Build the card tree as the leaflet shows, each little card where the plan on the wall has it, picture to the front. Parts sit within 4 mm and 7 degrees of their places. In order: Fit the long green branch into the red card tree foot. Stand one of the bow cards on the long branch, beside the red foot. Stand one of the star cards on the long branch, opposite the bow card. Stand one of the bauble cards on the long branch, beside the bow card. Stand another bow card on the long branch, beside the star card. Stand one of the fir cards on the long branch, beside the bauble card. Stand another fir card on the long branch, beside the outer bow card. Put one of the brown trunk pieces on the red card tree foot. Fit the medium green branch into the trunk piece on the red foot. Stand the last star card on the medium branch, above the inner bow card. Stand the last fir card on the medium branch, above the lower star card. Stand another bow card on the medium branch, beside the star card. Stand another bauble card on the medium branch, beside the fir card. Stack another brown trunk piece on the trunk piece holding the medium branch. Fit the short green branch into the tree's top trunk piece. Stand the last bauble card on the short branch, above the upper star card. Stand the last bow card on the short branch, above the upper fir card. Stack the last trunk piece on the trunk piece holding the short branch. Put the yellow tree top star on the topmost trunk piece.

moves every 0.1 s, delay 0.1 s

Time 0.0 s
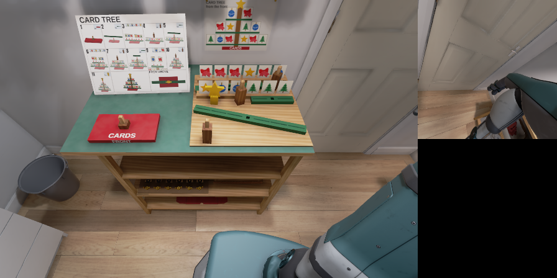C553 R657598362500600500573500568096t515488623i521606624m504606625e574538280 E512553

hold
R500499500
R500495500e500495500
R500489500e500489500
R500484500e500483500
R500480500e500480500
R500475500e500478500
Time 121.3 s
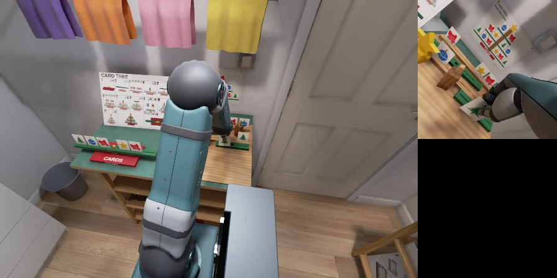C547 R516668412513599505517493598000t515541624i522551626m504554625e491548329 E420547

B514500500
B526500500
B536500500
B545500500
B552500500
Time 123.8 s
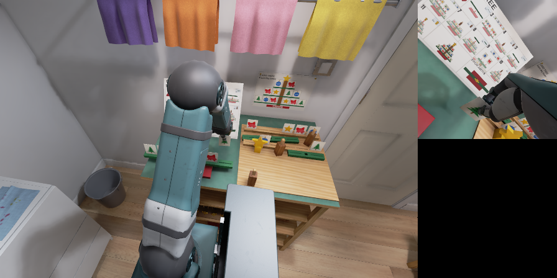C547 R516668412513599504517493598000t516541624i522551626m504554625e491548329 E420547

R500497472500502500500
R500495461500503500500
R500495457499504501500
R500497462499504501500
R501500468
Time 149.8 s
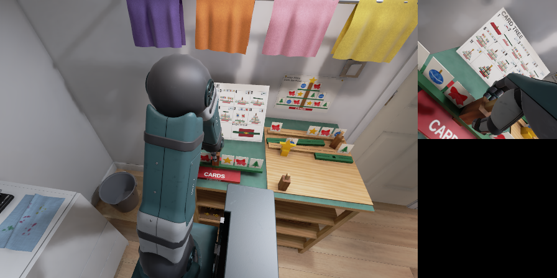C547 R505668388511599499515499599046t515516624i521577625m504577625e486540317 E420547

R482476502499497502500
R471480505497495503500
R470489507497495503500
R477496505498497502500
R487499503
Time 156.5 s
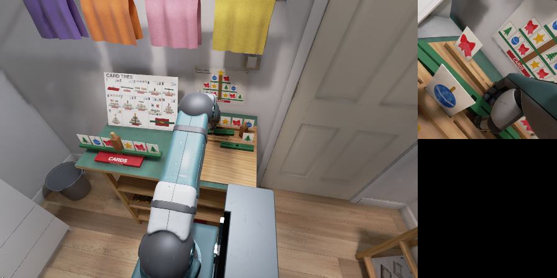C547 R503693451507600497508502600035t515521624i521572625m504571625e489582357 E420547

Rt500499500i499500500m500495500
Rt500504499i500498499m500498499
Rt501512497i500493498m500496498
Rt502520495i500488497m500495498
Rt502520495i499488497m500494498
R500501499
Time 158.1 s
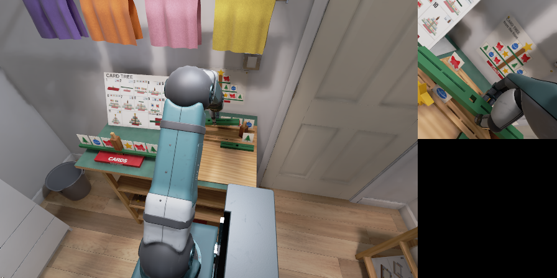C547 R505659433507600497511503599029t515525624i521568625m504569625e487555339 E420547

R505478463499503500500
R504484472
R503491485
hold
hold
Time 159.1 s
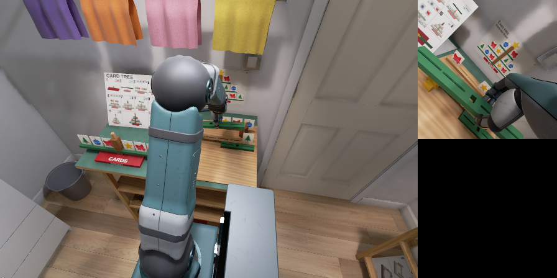C547 R507650419506600495514504599029t515525624i521568625m504569625e486543324 E420547

B536500499
B545500498
B553500498
B560500498
B565500498
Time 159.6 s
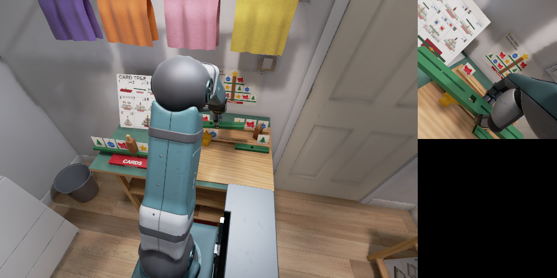C547 R507650419507600495514504599029t515525624i521568625m504569625e488543323 E420547

B569500497
B570500497
B570500498
B568500498
R500500500 B565500498
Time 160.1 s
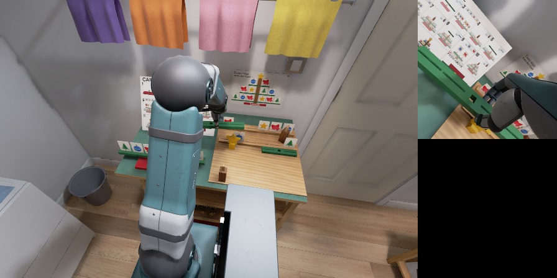C547 R507650419507600495514504599029t515525624i521568625m504569625e490543323 E420547

B560500498
B553500498
B545500498
B535500499
B525500500
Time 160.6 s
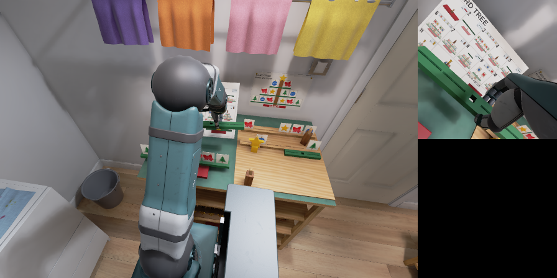C547 R507650419507600495514504599029t515525624i521568625m504569625e486543324 E420547

B514500500
Rt500518496i500487497
hold
hold
hold
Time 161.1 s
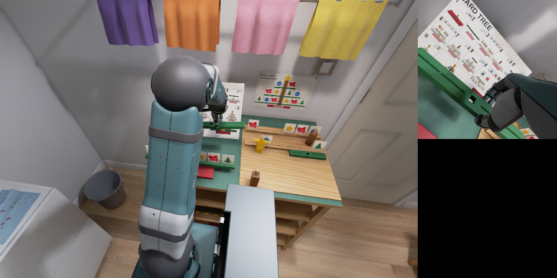C547 R507650419507600495514504599029t515524624i521568625m504569625e486543324 E420547

hold
hold
hold
R491498491500501501500
R482496482501501502500
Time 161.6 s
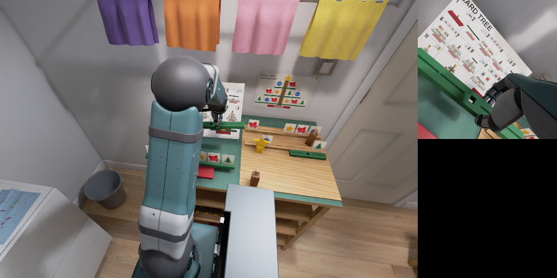C547 R507650419507600495514504599029t514524624i521568625m504569625e486543324 E420547

R473493472501501503500
R468492466501502505500
R465492464501502505500t502519495
R464493464501501505500
R466496466501500505500
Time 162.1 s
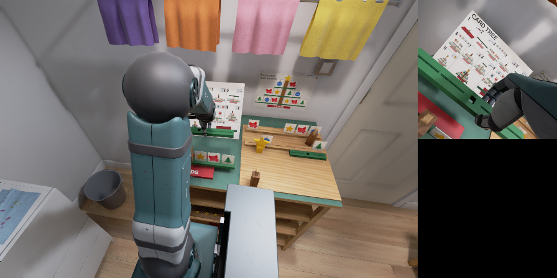C547 R494647405500600498517502599029t514524624i521568625m504569625e480536311 E420547

R471501471500500504500
R481508483500500503500
R491514494
R497513500
R499507501
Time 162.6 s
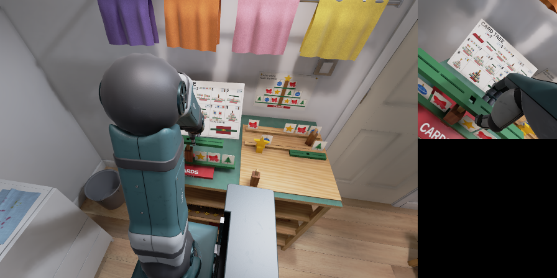C547 R482650393495600499517502599029t514524624i521568625m504569625e477534303 E420547

R499502500
hold
Rt503519495
hold
hold
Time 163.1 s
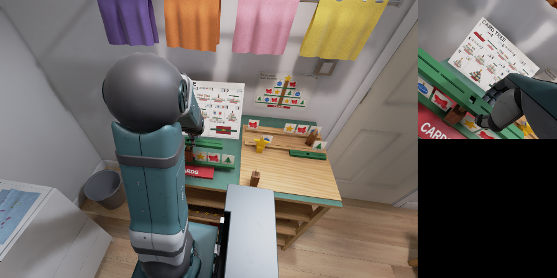C547 R482652393495600499517502599029t514524624i521568625m504569625e477534305 E420547

R500501499
R500503499
R500505500
R499505500
R499505500
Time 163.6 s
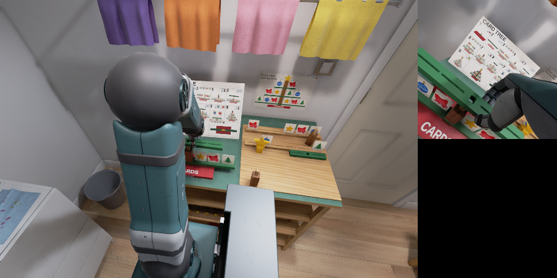C547 R482653393495600499517502599029t515524624i521568625m504569625e477534306 E420547

R500505499
R500506500
R500506500
R499505500
R499505499
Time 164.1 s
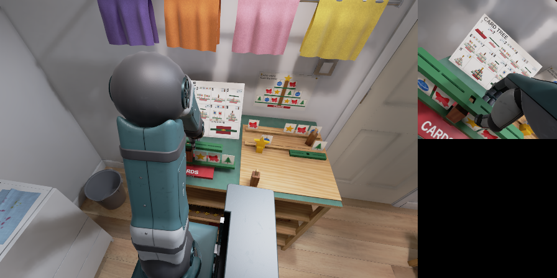C547 R482656393495600499517502599029t515524624i521568625m504569625e478535308 E420547

R500506499
R500506500
R500505500
R499505499
R499505499t503519494m500495499
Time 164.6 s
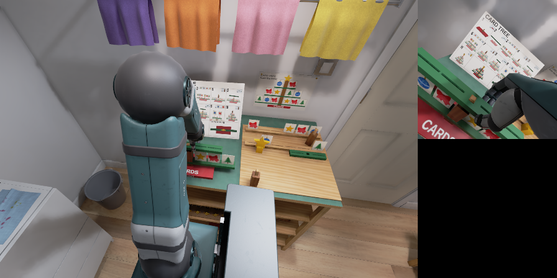C547 R482659393495600499517502599029t515524624i521568625m504569625e478536311 E420547

R500505500
R500505500
R500505500
hold
R500501500
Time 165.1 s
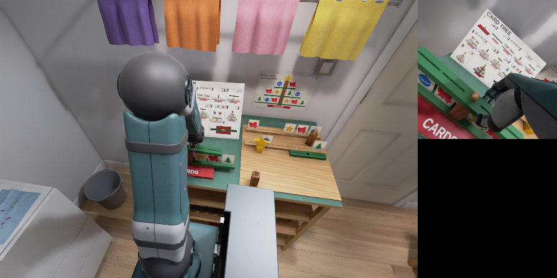C547 R482662393495600499517502599029t516525624i521568626m504569625e478537313 E420547

hold
hold
R499501500499500500500t501514497i499490497m500496499
Rt500505499i500497499m500499500
Rt500499500i500501500m500501500
Rt500497500i500503500m500503500
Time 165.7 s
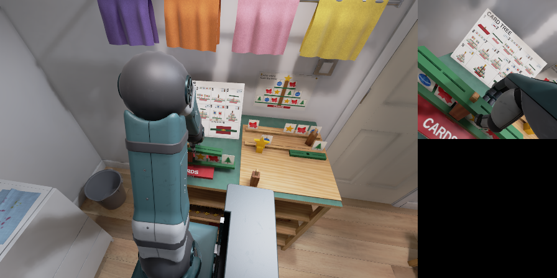C547 R482662393495600499517502599030t515524624i521568625m504569625e478537313 E420547

Rt500495500i500505500m500505500
Rt500491500i500511500m500509500
Rt500493500i500508500m500507500
Rt500496500i500504500
hold
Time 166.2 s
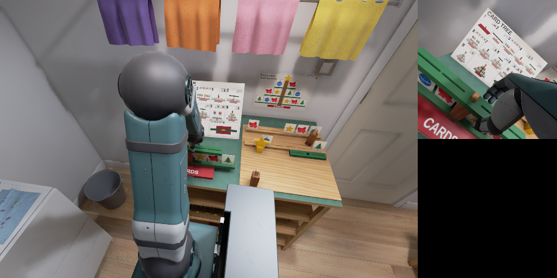C547 R482662393495600498517503599047t515516624i521578626m504578625e478537313 E420547

hold
R501498500
R504488503t500501500
R510479508500501499500
R524484518500502498500
R537495528500503496500
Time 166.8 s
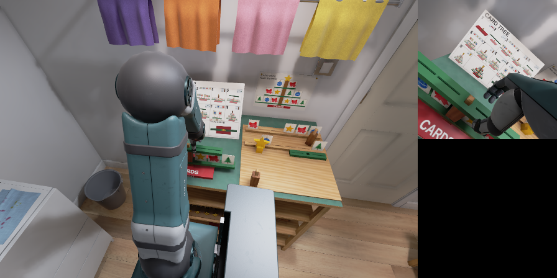C547 R484658394495600498517502598049t515515624i521579625m504579625e478536311 E420547

R544505535500502496500
R546508535500502495500
R547509534501502495500
R547509533501501495500
R547510534500500495500
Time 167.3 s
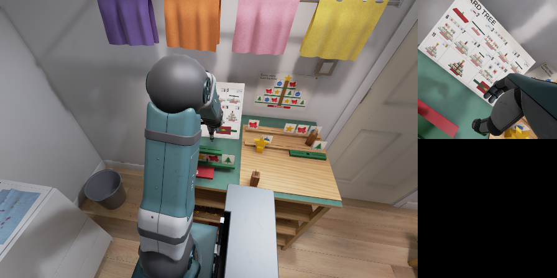C547 R505659411502600498522501598048t515515624i521579625m504579625e486543323 E420547

R547509534500500495500
R547509534500500495500
R546509534500499495500
R546510534500499495500
R546510534500499495500
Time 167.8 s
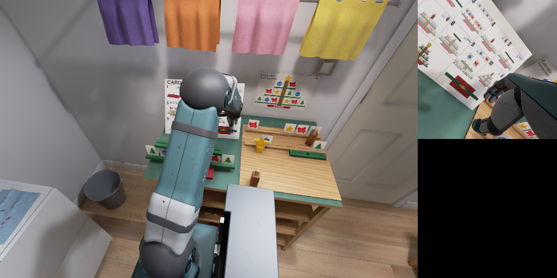C547 R526663427509600497522501598048t515515624i521579625m504579625e496556337 E420547

R546510534500498495500
R546509534500498494500
R545509534500498495500
R543509533500498495500
R537508528500498495500
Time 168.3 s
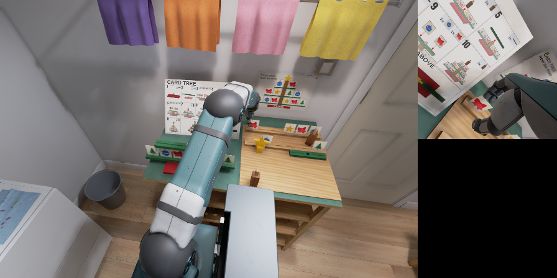C547 R552668446518598495519501598048t515515624i521579625m504579625e507576348 E420547

R528506521500498496500
R515503512
hold
hold
hold
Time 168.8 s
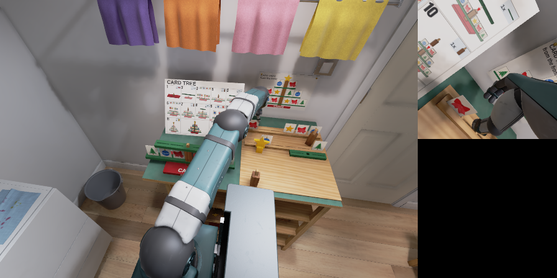C547 R564671455523597495517501599048t515515624i521579625m504579625e512594353 E420547

B497500500
B486500500
B471500500
B456500500
B446500500
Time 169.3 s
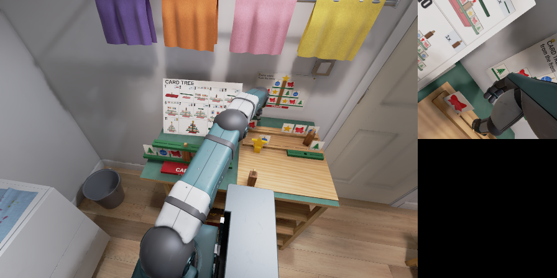C547 R565671455524597495517501599048t515515624i521579625m504579625e514594353 E420547

B440500500
B440500500
B444500500
B453500500
B465500500
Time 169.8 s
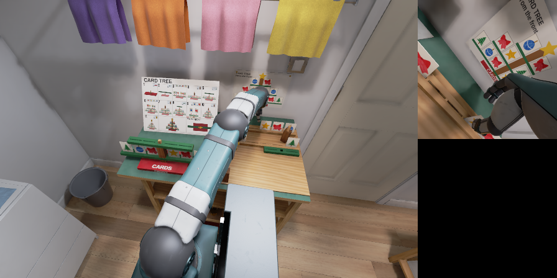C547 R564671455523597495517501599048t515515624i521579625m504579625e512594353 E420547

B480500500
hold
hold
hold
hold
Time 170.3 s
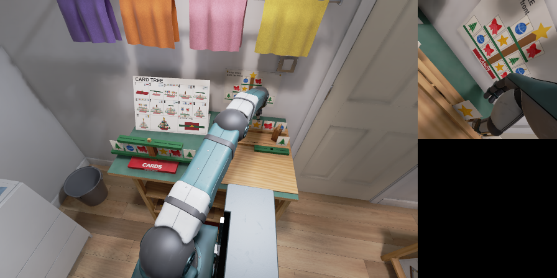C547 R564671455523597495516501599048t515515624i521579625m504579625e513594353 E420547

hold
hold
hold
hold
R500504500t500506500i500494500m500494500
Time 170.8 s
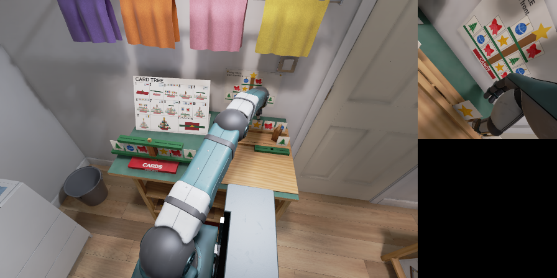C547 R564671455523597495517501599048t515515624i521579625m504579625e512594353 E420547

R500509500t500512500i500488500m500488500
R500515500501499499500i500488500m500488500
R500517500t500509500i500494500m500495500
R499516500t500502501i500495500m500495500
R500513501t500502500
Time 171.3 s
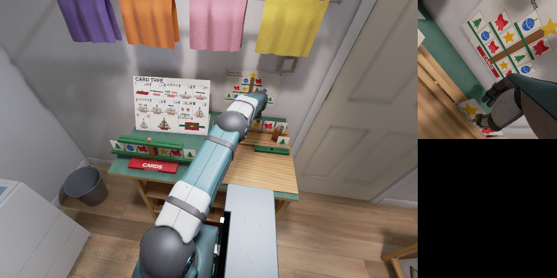C547 R564676455524597496516500599027t515526624i521567626m504567625e513596354 E420547

R500511500t500500499m500498500
R500507500t501508498i500494498m500497499
R500504500t500501500i501500500m500499500
Ri500501500
Rt499498501m500501500
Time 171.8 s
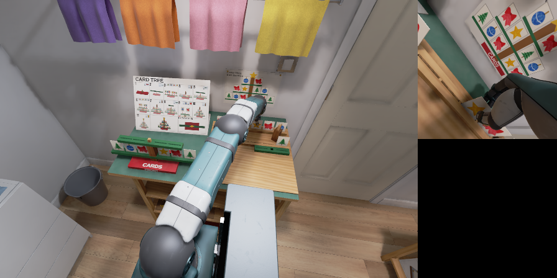C547 R564681456524597496516500599015t516532623i521561625m504563625e513600354 E420547

hold
Rt500504500i500495500m500495500
Rt500505500i500495500m500495500
Rt500505500i500495500m500495500
Rt500504500i500495500m500495500
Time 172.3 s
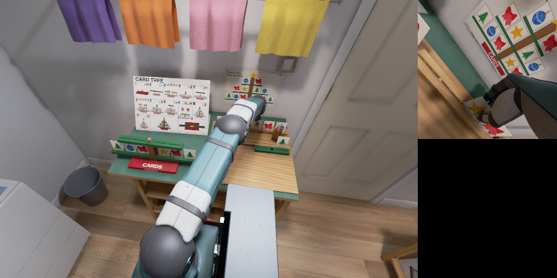C547 R564681456524597496516500599013t515533624i521560625m504560625e513600354 E420547

Rt500504500i500495500m500495500
Rt500504500i500495500m500495500
Rt500504500i500494500m500495500
Rt500504500i500496500m500496500
R499498499t500501500m500499500
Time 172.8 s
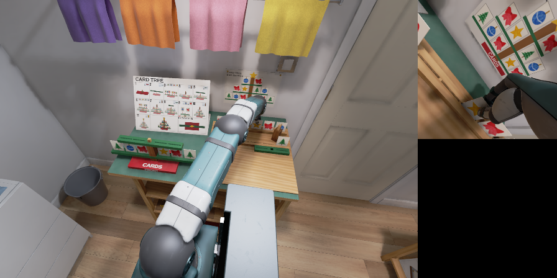C547 R564681456524597496516500599000t515538624i521553626m504553626e513600354 E420547

R497489495t500506498i500495498m501498499
R494478489t501512495i499494497m501497497
R487472477501500500500t502517493i499492496m501495497
R479473464i499494497
R475475457501500500500t502518494i500493497m500495498
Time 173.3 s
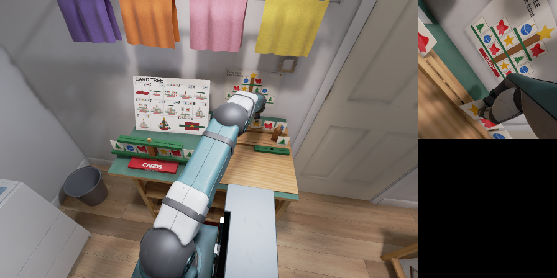C547 R562674451524597497516499599000t515538624i520549625m505552625e511587351 E420547

R475476456t502517494
R475477456
R475478456500500501500
R474478456
R474478456501500500500
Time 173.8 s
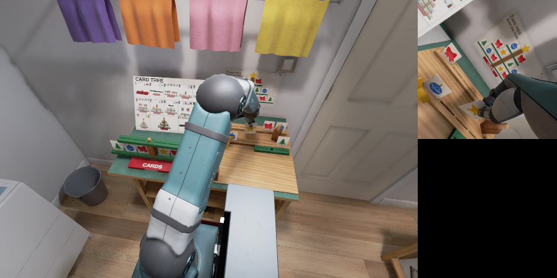C547 R547661426525597499516496599000t515539624i521548625m504551625e503558336 E420547

R475478456
R475477456
R475477456500500501500
R475478456
R475478457500500500500
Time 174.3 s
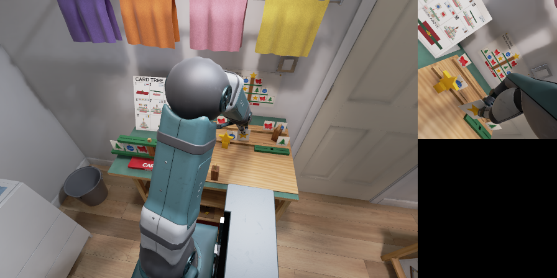C547 R534649403525597502516494599000t515539624i521548625m504551625e493541317 E420547

R476479459501500500500
R480482466t503518494i499494498
R486487475
R493493487
R498498496499500500500
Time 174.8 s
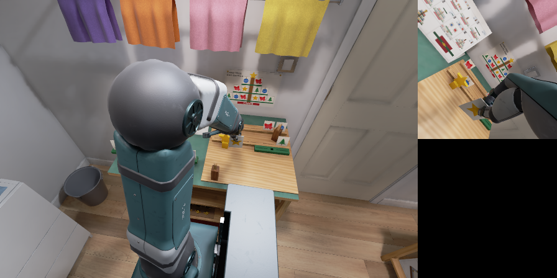C547 R524640386525597503515493599000t515540624i522550626m504552625e482532296 E420547

R500500500i498491496m500494497
hold
hold
hold
hold
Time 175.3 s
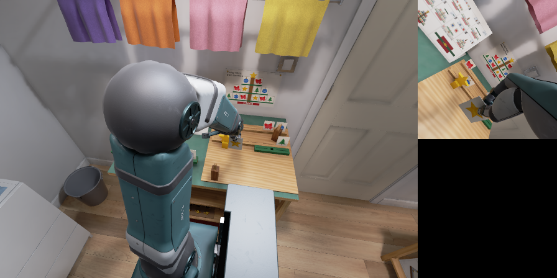C547 R524640385525597503515493599000t517541624i520552626m504551625e482532295 E420547

hold
hold
hold
hold
hold
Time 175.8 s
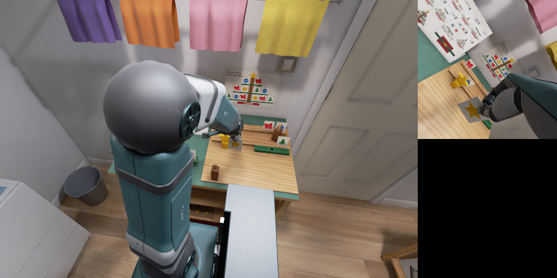C547 R524640385525597503515493599000t517541624i520552626m504551625e482532295 E420547

Rt499515493i500488495m500496498
hold
hold
B505500500
B514500500
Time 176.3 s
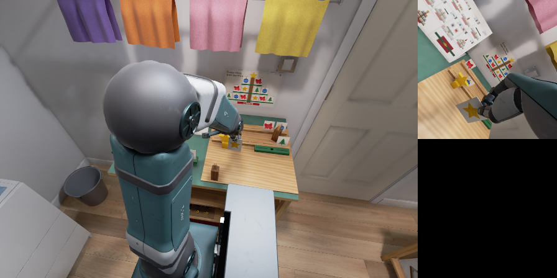C547 R524640385525597503515493599000t517540624i521551626m503551625e482532295 E420547

B525500500
B535500500
B543500500
B551500500
Rt498516494i499490496 B558500500
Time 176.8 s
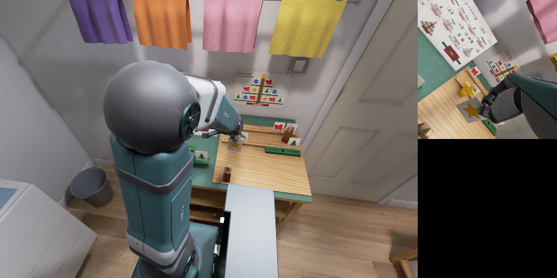C547 R524640385525597503515493599000t517540624i521551626m503551625e484532294 E420547

B563500500
B568500500
B570500500
B572500500
B571500500
